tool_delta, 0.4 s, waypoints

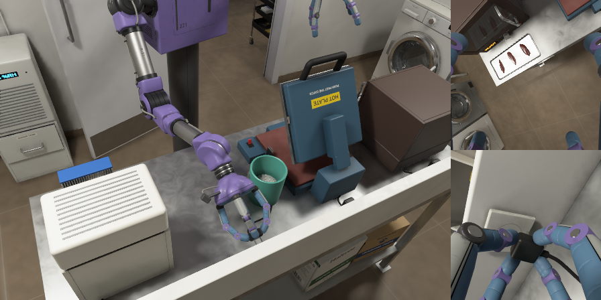R 137 885 519, 47 44 -76, 13 82 56, 37, tips 0 -27 178, 27 0 177, -1 30 178, -25 0 177. L 467 619 1317, 37 90 -23, -75 14 -65, 195, tips 0 110 179, 110 0 179, 0 -110 179, -110 0 179. Camera 1881, 4 72 69, 100 -6 0

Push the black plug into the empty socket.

R487501503528488494485t499536475i455497466m506451463r544504465 L500500500
